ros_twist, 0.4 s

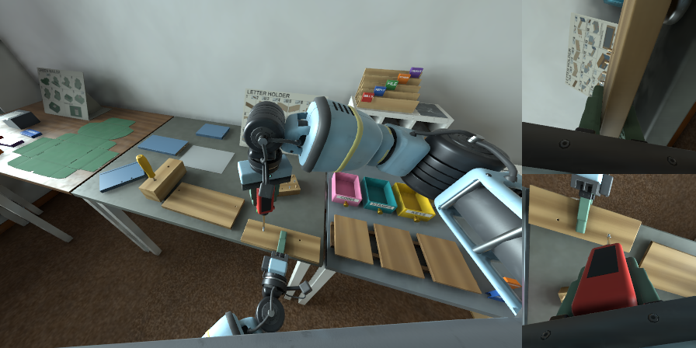R 461 -27 979, 1 0 -100, -19 98 0, 42. L 441 -91 794, 95 -30 1, 1 0 -100, 16. Base. Head -3 45. Camera 182 -4 1345, 71 -4 -70, -5 -100 0

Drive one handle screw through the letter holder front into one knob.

right_twist: {linear: {x: 0.003, y: 0.002, z: 0.006}, angular: {x: 0.00, y: 0.00, z: 0.00}}
right_gripper: {position: 0.032}
left_twist: {linear: {x: 0.000, y: 0.000, z: 0.000}, angular: {x: 0.00, y: 0.00, z: 0.00}}
left_gripper: {position: 0.000}
cmd_vel: {linear: {x: 0.000, y: 0.000}, angular: {z: 0.000}}
head: {pan: 0.00, tilt: 0.00}
